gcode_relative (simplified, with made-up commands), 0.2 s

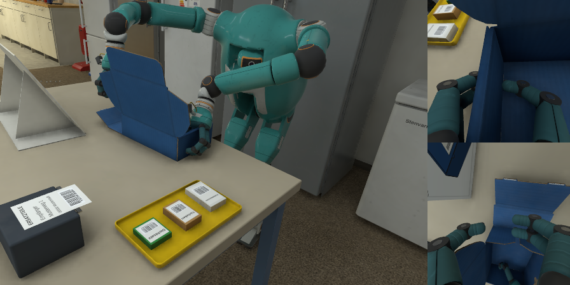R 651 -197 104, 21 9 -97, -97 -14 -22, 40, tips 0 -29 129, 12 28 130, -12 28 131. L 644 125 9, 69 16 -71, 3 -98 -20, 9, tips 0 14 128, 12 -13 132, -12 -11 130. Base. Camera 1242 632 443, -74 -51 -45, -59 80 7

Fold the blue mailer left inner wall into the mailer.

T1 G91 G1 X-0.5 Y-11.8 Z-9.3 A-2.2 B-2.0 C18.0 S40.6
T2 G91 G1 X0.0 Y0.0 Z0.0 A0.0 B0.0 C0.0 S5.6
